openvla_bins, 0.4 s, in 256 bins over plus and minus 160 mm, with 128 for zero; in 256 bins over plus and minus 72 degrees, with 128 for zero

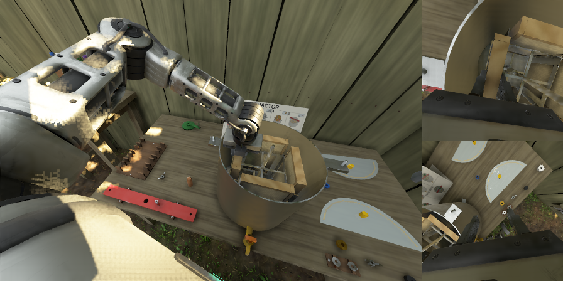R 471 97 283, 19 55 81, 64 55 -53, 62. L 102 48 522, 6 48 87, 97 19 -17, 28. Base. Head 26 46. Camera 669, 0 -69 -72

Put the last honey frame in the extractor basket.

128 128 128 128 128 128 143 128 129 129 127 128 128 101 128 128 128 128 128
